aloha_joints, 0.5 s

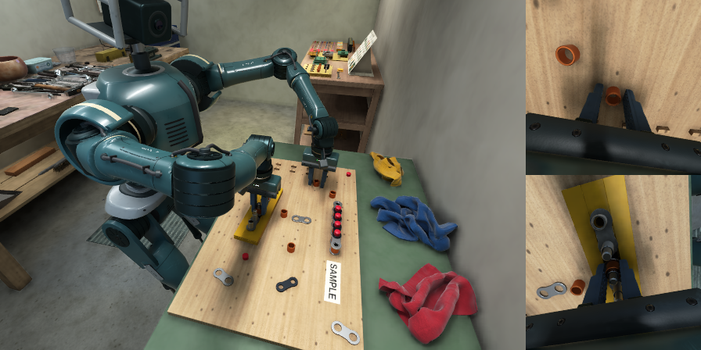R joints 100 23 -111 117 -89 71 8, 346 -53 897, -1 -1 -100, -99 10 0, 19. L joints 102 28 -121 89 -78 65 -41, 500 145 877, 0 0 -100, -99 10 0, 31. Torso joints 383. Base. Camera 492 -609 1444, -19 78 -59, 97 24 1
[1.782, 0.489, -2.118, 1.552, -1.356, 1.135, -0.709, 0.28, 1.752, 0.405, -1.937, 2.048, -1.548, 1.246, 0.141, 0.18, 0.383, 0.000, 0.000, 0.000]

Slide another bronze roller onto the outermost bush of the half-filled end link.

[1.780, 0.488, -2.118, 1.550, -1.357, 1.134, -0.710, 0.00, 1.749, 0.405, -1.939, 2.048, -1.552, 1.244, 0.141, 0.31, 0.383, 0.000, 0.000, 0.000]
